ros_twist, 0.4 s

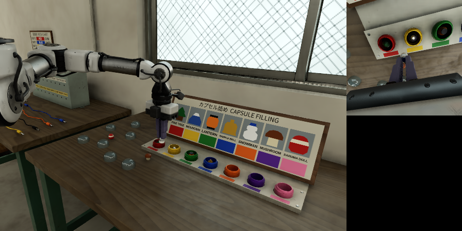R 700 -41 84, 1 1 -100, 2 -100 -1, 9. Base. Camera 137 -526 416, 75 58 -33, 62 -79 2

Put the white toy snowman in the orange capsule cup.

twist: {linear: {x: 0.034, y: -0.223, z: -0.001}, angular: {x: 0.00, y: 0.00, z: 0.00}}
gripper: {position: 0.008}
cmd_vel: {linear: {x: 0.000, y: 0.000}, angular: {z: 0.000}}
